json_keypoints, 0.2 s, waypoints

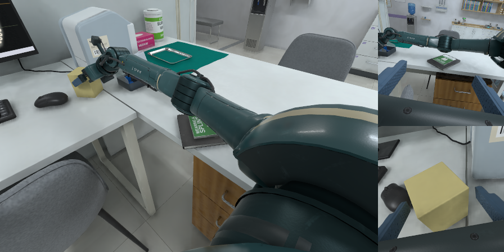R 807 -284 861, 84 24 -49, 27 -96 -1, 110. L 341 63 1000, 5 -100 -7, -99 -4 -11, 110. Camera 87 -63 1160, 52 -57 -64, -74 -67 0
{"right": {"points": [706.4, -313.1, 920.2, 789.5, -221.7, 862.1, 824.5, -346.9, 860.7]}, "left": {"points": [335.6, 182.2, 1008.2, 276.8, 60.1, 992.5, 405.9, 65.3, 1007.0]}}

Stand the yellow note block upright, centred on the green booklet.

{"right": {"points": [714.9, -311.5, 909.2, 798.5, -220.6, 851.1, 832.9, -345.9, 850.0]}, "left": {"points": [335.6, 182.4, 1008.1, 276.7, 60.2, 992.4, 405.8, 65.4, 1006.9]}}
